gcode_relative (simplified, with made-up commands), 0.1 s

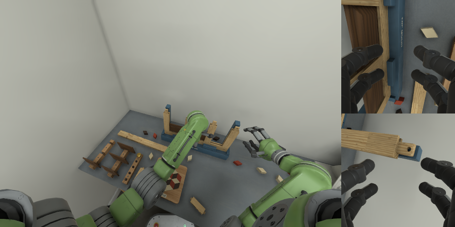R 455 -403 319, 89 12 -44, 43 13 89, 58, tips 18 -37 146, 18 37 146, -18 37 147, -18 -37 146. L 512 -144 209, 27 -11 -96, -89 35 -29, 38, tips 18 27 147, 18 -27 147, -18 -27 147, -18 27 147. Base. Head 0 45. Camera 113 -3 828, 71 0 -71, 0 -100 0

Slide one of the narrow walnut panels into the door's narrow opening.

T1 G91 G1 X0.0 Y0.0 Z0.0 A0.0 B0.0 C0.0 S57.8
T2 G91 G1 X-4.0 Y21.8 Z-3.2 A0.0 B1.0 C0.0 S38.1
